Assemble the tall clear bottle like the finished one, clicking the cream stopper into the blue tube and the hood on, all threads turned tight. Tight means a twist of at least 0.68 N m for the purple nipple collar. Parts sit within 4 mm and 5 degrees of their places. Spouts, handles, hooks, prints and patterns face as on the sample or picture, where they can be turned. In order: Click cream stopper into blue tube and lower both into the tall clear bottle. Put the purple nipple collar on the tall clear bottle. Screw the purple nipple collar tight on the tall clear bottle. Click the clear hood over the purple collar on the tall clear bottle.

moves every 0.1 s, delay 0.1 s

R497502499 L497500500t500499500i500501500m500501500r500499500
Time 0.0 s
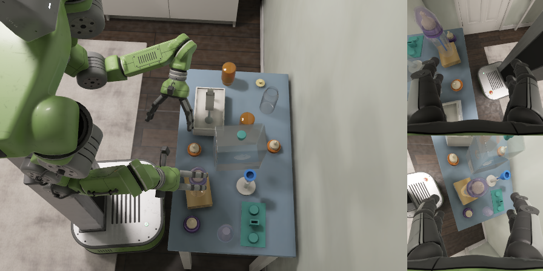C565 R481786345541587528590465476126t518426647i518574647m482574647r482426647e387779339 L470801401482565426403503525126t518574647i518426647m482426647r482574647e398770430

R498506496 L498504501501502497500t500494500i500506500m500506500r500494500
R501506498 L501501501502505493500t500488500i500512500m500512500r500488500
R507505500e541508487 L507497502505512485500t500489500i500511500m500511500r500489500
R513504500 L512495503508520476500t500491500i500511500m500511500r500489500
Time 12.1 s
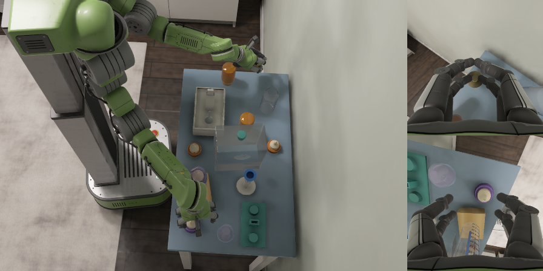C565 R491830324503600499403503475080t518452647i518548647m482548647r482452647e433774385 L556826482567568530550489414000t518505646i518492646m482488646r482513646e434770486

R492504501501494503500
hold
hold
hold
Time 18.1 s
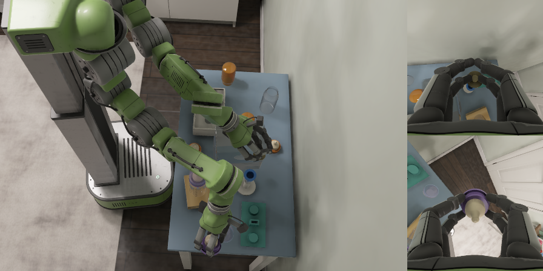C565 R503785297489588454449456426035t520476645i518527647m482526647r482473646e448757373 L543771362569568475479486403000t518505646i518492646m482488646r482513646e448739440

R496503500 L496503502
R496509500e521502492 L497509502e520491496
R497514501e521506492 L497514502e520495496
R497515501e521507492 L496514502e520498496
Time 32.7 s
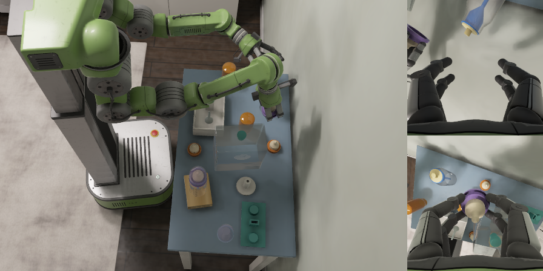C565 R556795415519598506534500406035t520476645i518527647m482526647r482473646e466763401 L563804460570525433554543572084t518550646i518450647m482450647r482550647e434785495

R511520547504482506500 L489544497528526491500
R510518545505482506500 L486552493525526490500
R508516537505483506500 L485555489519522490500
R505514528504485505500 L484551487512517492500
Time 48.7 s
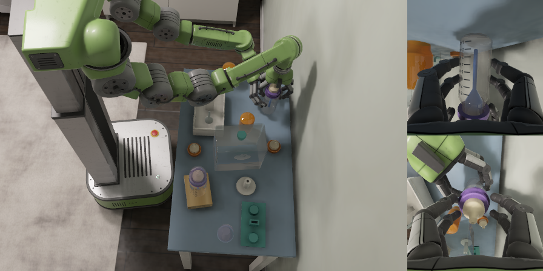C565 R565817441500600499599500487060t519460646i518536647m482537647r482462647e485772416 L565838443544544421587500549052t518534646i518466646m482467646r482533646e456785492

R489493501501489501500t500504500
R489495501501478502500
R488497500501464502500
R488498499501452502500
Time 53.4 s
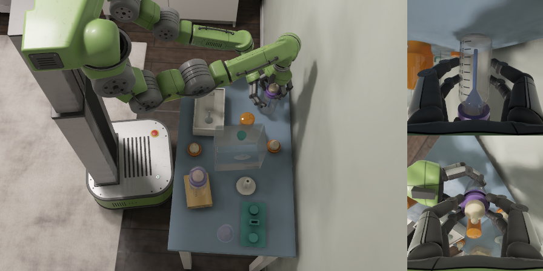C565 R564815443500600500568500427035t519475646i518527646m482527646r482472647e483758416 L564838443544543421587500549052t518534646i518466646m482467646r482533646e455785492

R490500496500551499500t500528486i500456476m500456476r500545476
R490501496500556499500t499526488i500458478m500458478r500543478
R490503496500558499500t499525489i500459480m500459480r500541480
R490504496500558499500i500460480m500460480
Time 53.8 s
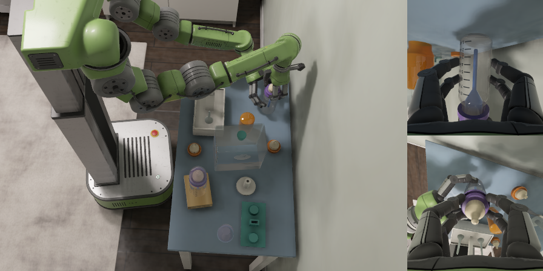C565 R564816443500600500503500400035t519476645i518527646m482527646r482472646e483762416 L564838443544543421587500549052t518534646i518466646m482467646r482533646e455785492

R490504495499557500500t499524489
R489505495499557500500
R489506495499557500500t499524490i500460481m500460481r500540481
R489507495499557500500
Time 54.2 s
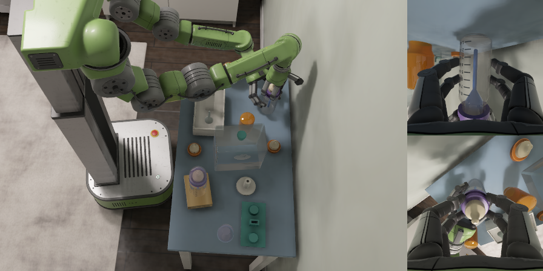C565 R564816443500600500429500429035t519476645i518527646m482527646r482472646e484765416 L564838443544543421587500549052t518534646i518466646m482467646r482533646e455785493

R488508495498557501500
R488509495498557501500i500461481m500461481
R487509495498557501500
R487510494498557501500t499523490i500461482m500461482r500539482
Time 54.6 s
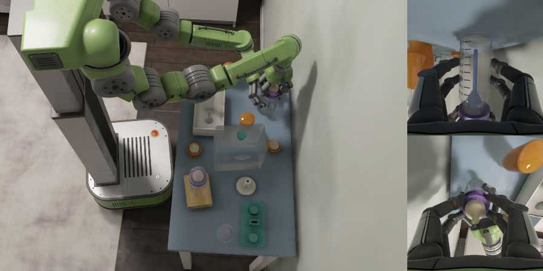C565 R564816443500600500400500503035t519477645i518527646m482528647r482473646e484767416 L564838443544543421587500549052t518534646i518466646m482467646r482533646e455785493

R487511494498557502500
R486512494498557503500
R485512494497557503500
R485512495497558503500t499522490i500462482m500462482r500538482 Li500527492r500473492
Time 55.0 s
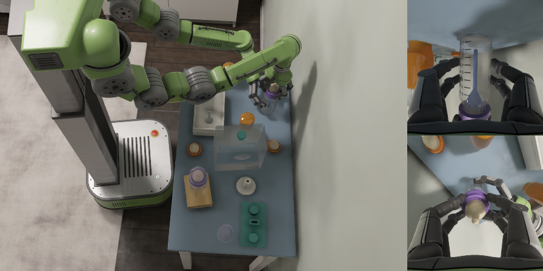C565 R564816442500600501433500574035t519477645i518527647m482528647r482473646e485769416 L564838443544543421587501549052t518535646i518466646m482467646r482533646e455785492

R485511496498558503500 Lt500480495m500525493
R485510495498558503500
R485509495499557503500
R486507496499558503500t499523490i500460481m500460481r500540481 Lt500479494i500527492r500471491
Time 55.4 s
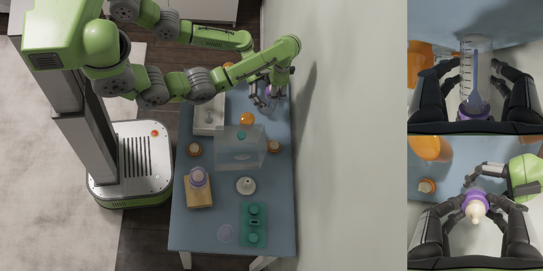C565 R564816443501600500508500600035t519476645i518527647m482528647r482473646e485770416 L564838443544543421587501549052t518535646i518467646m482468646r482534646e455785492

R487505497499558503500
R489504498499558503500
R489502498500558502500
R489500498500559502500
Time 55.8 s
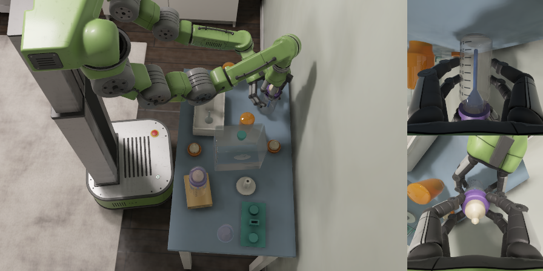C565 R564816443500600500571500570035t519476645i518527647m482528647r482473646e485771417 L564838443544544421587500549052t518535646i518467646m482468646r482534646e455785492

R490499499501557502500 Lt500478494i500528492m500526492
R491498499501547502500 Li500529492r500470491
R491497499501534501500
R491497499501519501500
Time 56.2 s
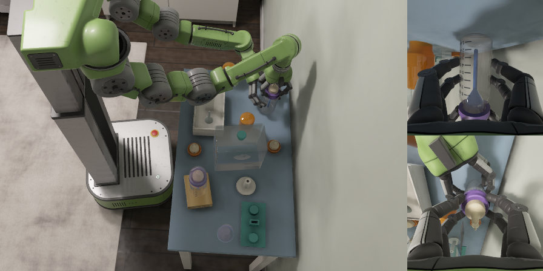C565 R564816443500600499600500497035t519476645i518527647m482527647r482473646e485771417 L564838443544544421587500549052t518535646i518467646m482468646r482533646e455785492

Lt500479494i500528492r500471491
hold
hold
R491496499
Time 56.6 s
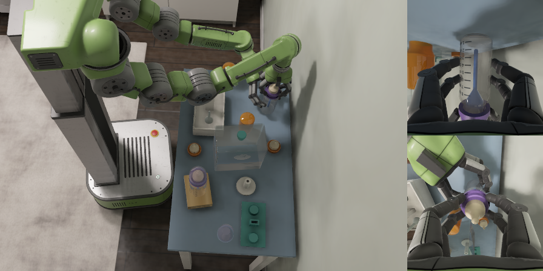C565 R564816443501600499599499486035t519476645i518527647m482527647r482472646e485771417 L564838443544544421587500549052t518535646i518467646m482468646r482533646e455785492

hold
hold
hold
R489497499t499524490r500540481 L478520499501500504500
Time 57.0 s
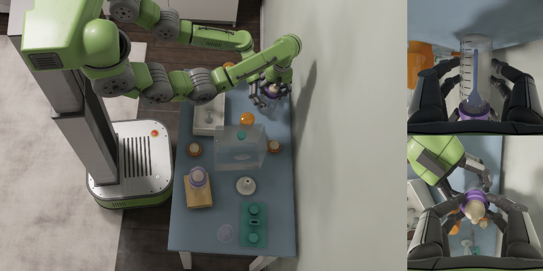C565 R564816443500600499599500487035t519476645i518526647m482527647r482472646e486771417 L564838443544544421587500549052t518535646i518467646m482468646r482534646e455785492

Rt499518493i500468486m500468486r500533486 L479519499502500505500t500467488i500543482m500541483r500456480
R489497499501499501500t499504499i500488496m500487496r500513496 Lt500457481i500555470m500553471r500445468
R489497499501496502500t499490501i500506500m500506500r500495500 Lt500457479i500556468m500554469r500444467
R488498499501486502500t500488501i500510500m500510500r500491500 Lt500457480r500445468
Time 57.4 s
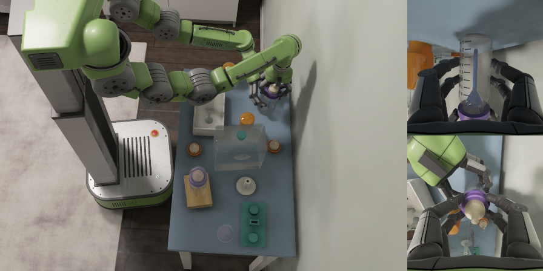C565 R564816443501600499599499488036t519474646i518526646m482527646r482472646e485772417 L564838443543545422587501549051t519533646i518467646m482468646r482532645e456785492

R488499499501475502500t500488501i500513500m500512500r500490500 Li500557468
R488499500501463502500t500494500i500511500m500507500r500494500
R488497500501455502500t500499500i500506500m500502500
R487499499501451502500i500500501 L476521500
